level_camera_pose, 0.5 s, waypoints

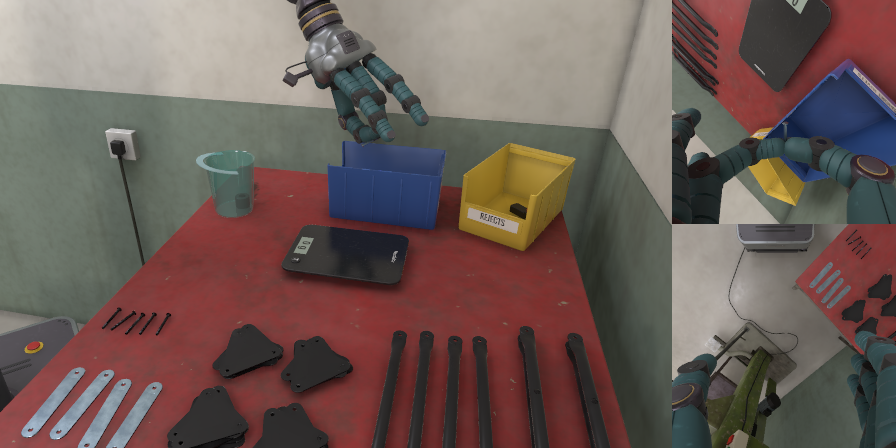R -413 147 291, 0 100 0, 85 0 53, 202, tips 0 -119 232, 37 116 235, 0 116 235, -37 116 235. L 82 382 1030, 44 82 -37, -30 53 79, 0, tips 0 15 208, 37 -131 229, 0 -9 210, -37 -132 229. Camera 564, 0 49 87, 100 -1 0
R397537323500600500585500553202t500500500i500500500m500500500r500500500 L520595507544582463470553579000t500500500i500500500m500500500r500500500

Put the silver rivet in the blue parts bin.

L539595511566572481450562560000t500498499m500504498
